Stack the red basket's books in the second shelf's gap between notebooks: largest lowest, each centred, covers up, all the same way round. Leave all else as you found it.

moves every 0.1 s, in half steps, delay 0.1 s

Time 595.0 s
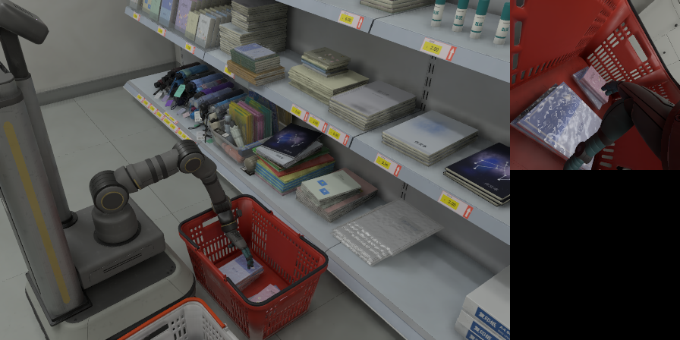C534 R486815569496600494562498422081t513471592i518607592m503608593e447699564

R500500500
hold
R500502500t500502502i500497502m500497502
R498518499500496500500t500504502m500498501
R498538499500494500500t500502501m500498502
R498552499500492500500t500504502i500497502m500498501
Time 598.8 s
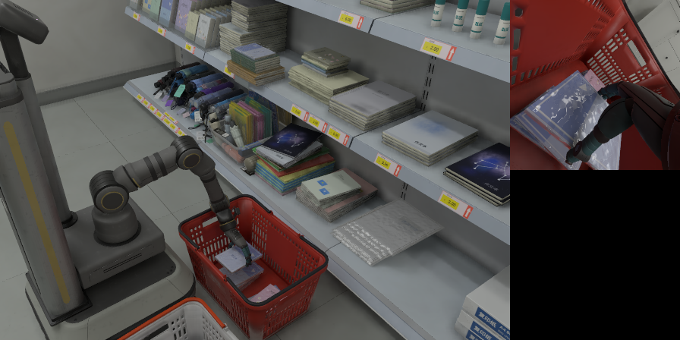C534 R486807568496600494566498425081t513481599i518594602m504594603e445687561

R503334459
R500328460501502503500
R496326466501496503500
R493324474501488503500e402390434
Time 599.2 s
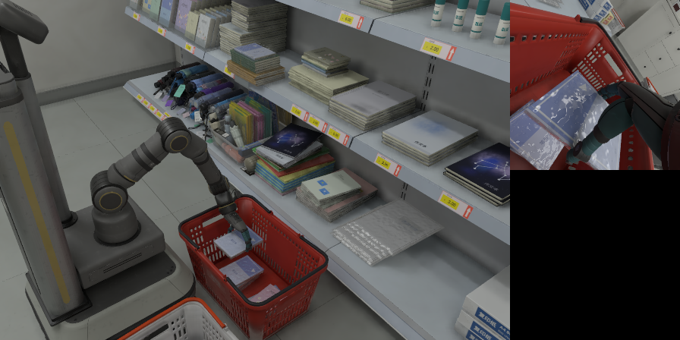C534 R486777561496600495565499424081t513481599i518594602m504594603e435667552

R487322487501478503500
R482322498499468502500
R476324515500458500500
R471326526500448500500
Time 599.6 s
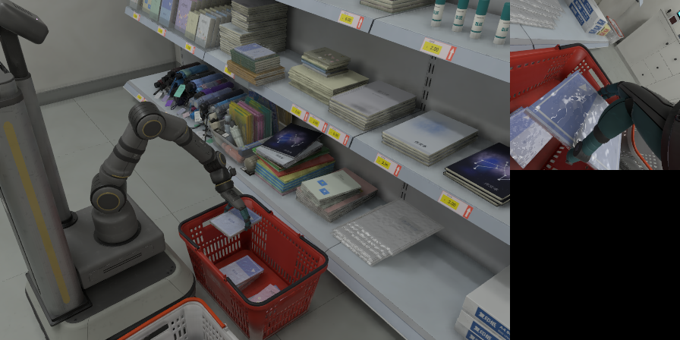C534 R484750560496600495576500434081t513481599i518594602m504594603e416652543

R466328538498440499500
R465330544498436499500t500524506i499482505m500492501
R463330550498432499500
R462330552500430500500
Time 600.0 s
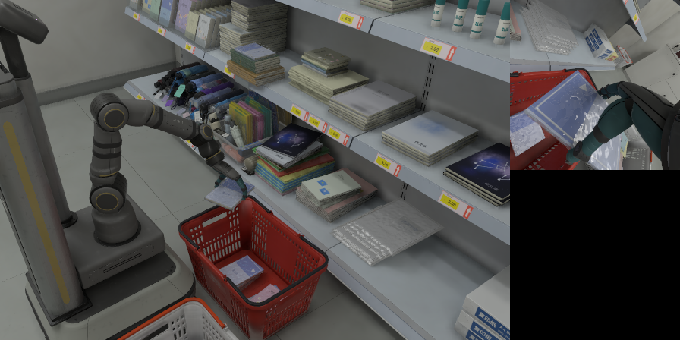C534 R479723566499600494593499462081t513482599i518595601m504595603e392646538

R461330553500430500500
R461330553500428500500
R463330554500428500500
R461328553501428498500
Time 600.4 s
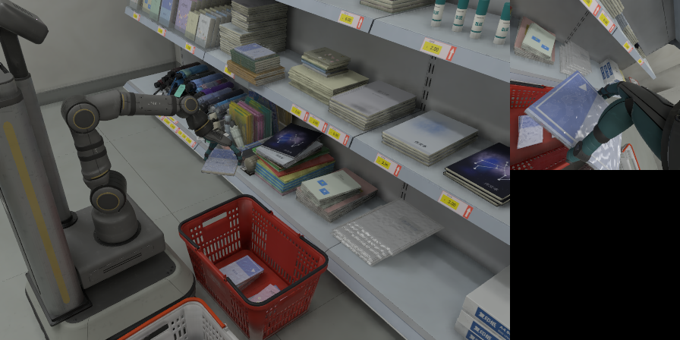C534 R472697574501600493600499500081t513482599i518595601m504595603e378647534

R461330553501430498500
R462332552501430498500
R465342547500434500500
R469356544500440500500
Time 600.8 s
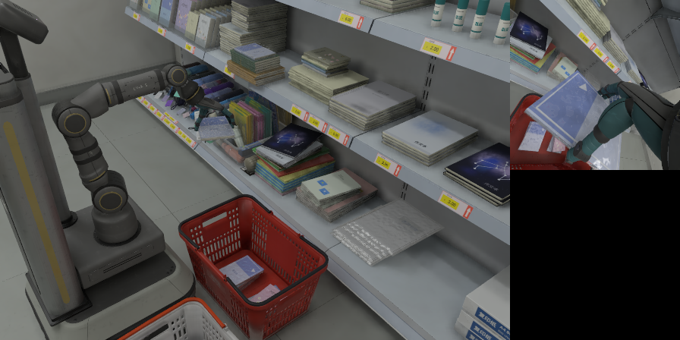C534 R466671582504600495593498536081t513482599i518595601m504595603e378647531

R473374538500446500500
R477394533499454497500
R484428521501470498500
hold
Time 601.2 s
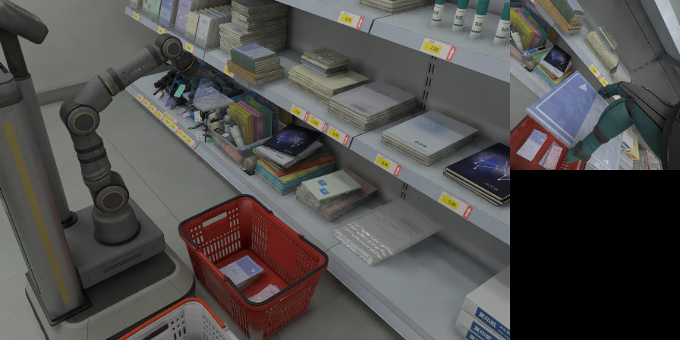C534 R462654587506600496581497558081t513482599i518595601m504595603e384646532

R498484503500494500500
hold
hold
hold
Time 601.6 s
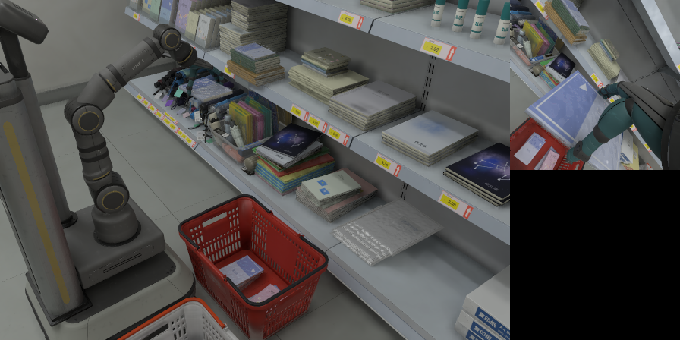C534 R462651588507600496579497562081t513482599i518595601m504595603e385646533

Rt501524506
hold
R502500501
R502502501
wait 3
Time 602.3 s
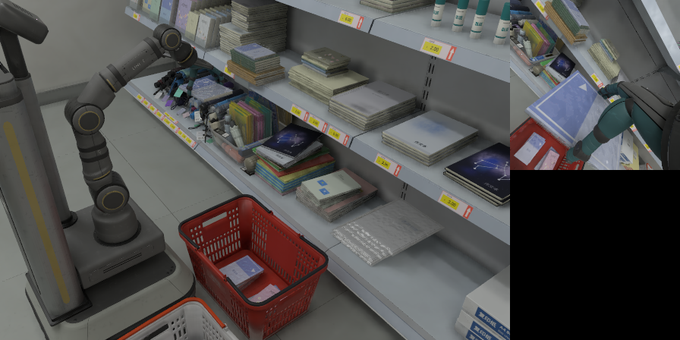C534 R462651588507600496579497562081t513482599i518595601m504595603e385646533

hold
B500506499
B501516499
B502529498
B502539496
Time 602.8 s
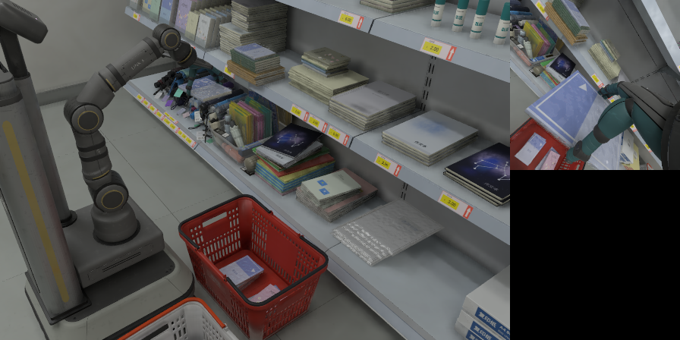C534 R460651591507600496579497561081t513482599i518595601m504595603e382646538

B502549495
B503556495
B503562494
B504566494
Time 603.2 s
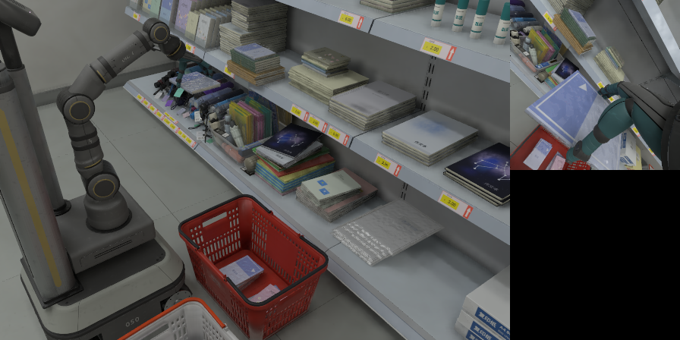C534 R448651607507600496580497560081t513482599i518595601m504595603e369646556

B504568494
B504568494
B503564494
B503559494
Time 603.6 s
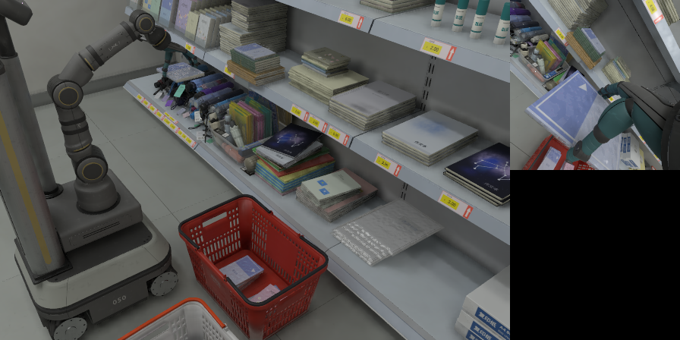C534 R433651630507600496581497559081t513482599i518595601m504595603e353646580

B503552495
B502544496
B501534497
B501522498
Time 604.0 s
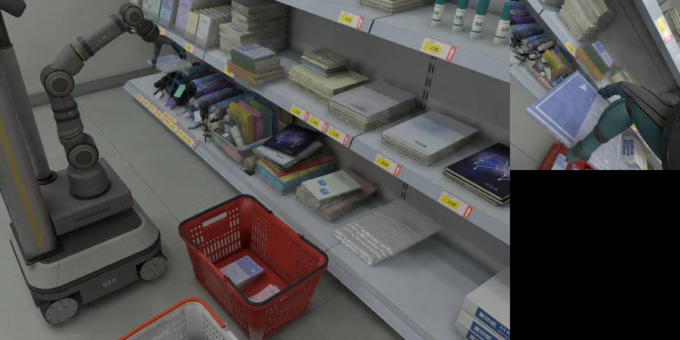C534 R422651647507600496582497558081t513482599i518595601m504595603e343646596

B501510499
hold
hold
hold
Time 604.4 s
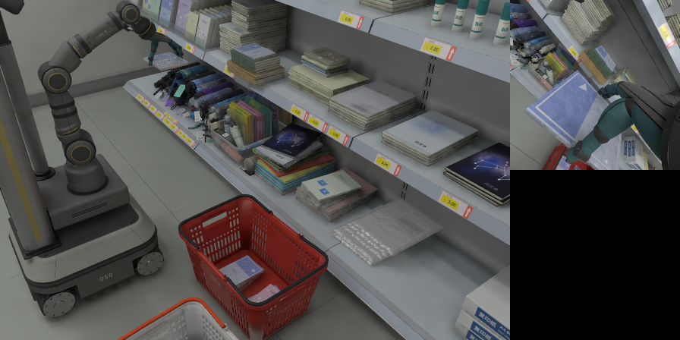C534 R421651649507600496582497557081t513482599i518595601m504595603e341646598

hold
B502500500
B509501500
B521503500
